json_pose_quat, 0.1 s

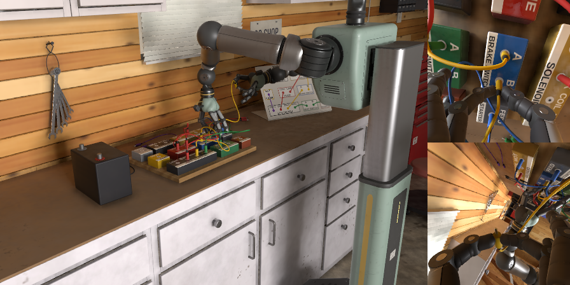R 631 -27 238, 33 93 -15, -83 21 -52, 6, tips 0 -14 129, 23 77 146, 0 9 130, -23 77 145. L 582 201 92, -4 0 -100, 99 13 -4, 5, tips 0 12 144, 23 -77 145, 0 -10 146, -23 -78 145. Base. Camera -673 1433 658, 67 -67 -33, -71 -70 -2
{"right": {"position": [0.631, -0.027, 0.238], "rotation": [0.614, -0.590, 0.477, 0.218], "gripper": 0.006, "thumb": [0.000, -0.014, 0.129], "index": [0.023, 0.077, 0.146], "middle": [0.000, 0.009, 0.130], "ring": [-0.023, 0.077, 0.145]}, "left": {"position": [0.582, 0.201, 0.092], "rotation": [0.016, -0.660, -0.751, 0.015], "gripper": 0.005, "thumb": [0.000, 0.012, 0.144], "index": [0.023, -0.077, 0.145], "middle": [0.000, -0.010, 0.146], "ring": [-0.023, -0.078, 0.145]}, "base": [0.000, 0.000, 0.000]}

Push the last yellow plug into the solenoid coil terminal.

{"right": {"position": [0.632, -0.027, 0.237], "gripper": 0.000, "thumb": [0.000, -0.009, 0.126], "middle": [0.000, 0.001, 0.125]}, "left": {"position": [0.581, 0.202, 0.083], "rotation": [0.017, -0.660, -0.751, 0.015], "gripper": 0.000, "thumb": [0.000, -0.010, 0.133], "middle": [0.000, 0.024, 0.125], "ring": [-0.023, -0.078, 0.146]}}
